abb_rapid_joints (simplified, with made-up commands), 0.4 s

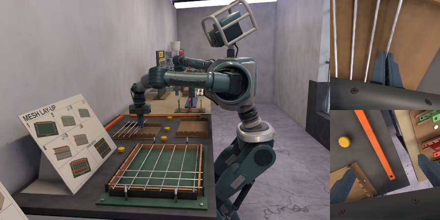R joints 109 82 -93 126 -78 102 -123, 329 -339 160, -1 -1 -100, -19 -98 1, 110. L joints 98 11 -111 76 103 -74 -29, 512 23 34, 0 0 -100, -100 0 0, 3. Torso joints 315. Base. Camera 146 1391 436, 16 -96 -22, -99 -15 -5
T_ROB_R: MoveAbsJ [109.2,81.8,-92.6,126.1,-78.0,102.0,-123.5], v10, fine, tool0;
T_ROB_R: g_MoveTo 110.0;
T_ROB_L: MoveAbsJ [98.2,10.8,-110.6,75.6,102.9,-73.8,-28.6], v10, fine, tool0;
T_ROB_L: g_MoveTo 3.0;
Set_torso [315.4];
Set_base [0.0,0.0,0.0];

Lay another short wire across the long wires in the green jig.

T_ROB_R: MoveAbsJ [109.1,81.7,-92.6,126.1,-78.0,102.0,-123.4], v10, fine, tool0;
T_ROB_L: MoveAbsJ [104.9,20.1,-110.4,86.8,105.1,-76.0,-19.8], v200, fine, tool0;
T_ROB_L: g_MoveTo 0.0;
Set_base [-0.1,0.0,0.0];
